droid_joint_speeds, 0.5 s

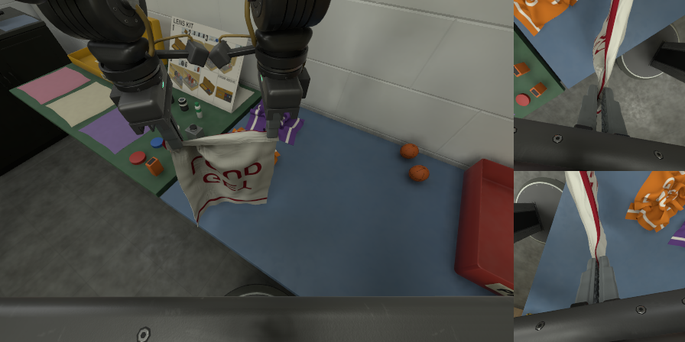R joints 130 7 -101 111 -68 34 100, 419 -29 1150, 2 3 -100, 99 11 2, 3. L joints 135 27 -105 129 -65 32 -64, 395 149 1150, 3 -7 -100, -98 -18 -2, 8. Torso joints 743. Base. Head 0 54. Camera 123 0 1428, 58 0 -81, 0 -100 0

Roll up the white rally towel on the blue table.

[0.10, 0.01, 0.09, 0.02, -0.04, 0.12, 0.22, 0.96, 0.11, 0.03, -0.03, -0.14, -0.06, 0.17, -0.41, 0.93, 0.002, 0.000, 0.000, 0.000, 0.00, 0.00]
